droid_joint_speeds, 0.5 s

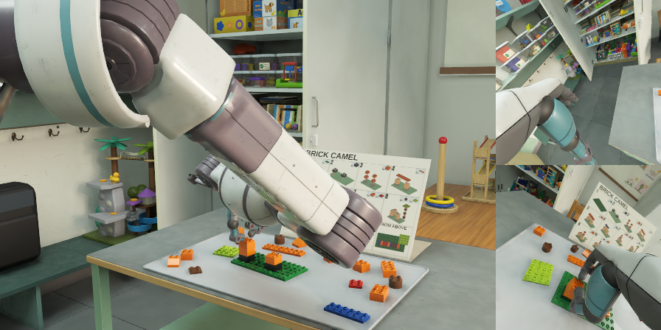R joints 54 35 -53 100 11 -89 78, 734 -193 69, 3 -2 -100, 86 -51 4, 9, tips 24 37 131, 27 77 133, 9 56 79. L joints 94 51 -59 118 54 -106 73, 684 236 465, 0 0 -100, -93 -37 0, 119, tips 22 14 152, 30 -130 154, 6 -130 154. Torso joints 520. Camera -559 -514 522, 96 23 -18, 24 -97 -1

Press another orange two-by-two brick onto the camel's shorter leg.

[-0.03, 0.18, 0.10, 0.04, 0.10, 0.06, 0.01, 0.90, 0.000, -0.003, 0.004, -0.002, 0.007, 0.003, 0.000, 0.000, 0.021, 0.00, 0.00, 0.00, 0.00, 0.00, 0.00, 0.00, 0.00, 0.000, 0.000, 0.000, 0.000, 0.000, 0.000, 0.000, 0.000, 0.000, 0.000]
